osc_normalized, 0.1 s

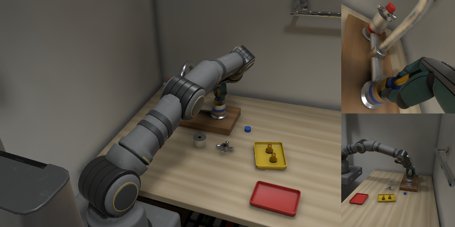R 666 -37 98, 0 0 -100, 67 74 0, 15, tips 23 26 103, 16 58 106, 4 49 103. Base. Camera -385 -404 763, 74 40 -54, 43 -90 -8

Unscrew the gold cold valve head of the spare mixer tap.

[0.000, 0.000, 0.000, 0.000, 0.000, 0.000, 0.92, -0.010, 0.000, 0.000, 0.000, 0.000, 0.000, 0.000, 0.000, 0.000, 0.000, 0.000, 0.000]
